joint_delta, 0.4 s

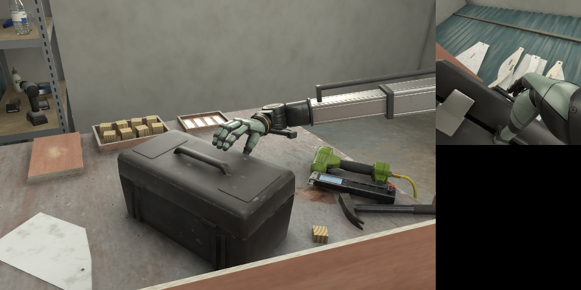R joints -63 79 186 181 98 -57 -104, 272 863 171, -39 71 -59, -28 51 81, 89, tips 15 -5 124, 21 99 125, 4 99 125, -13 99 121. Torso joints 554. Camera -423 1183 578, 83 -34 -44, -38 -93 0

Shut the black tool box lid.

R519509491491453488530497t500503500i500500500m500500500r500500500
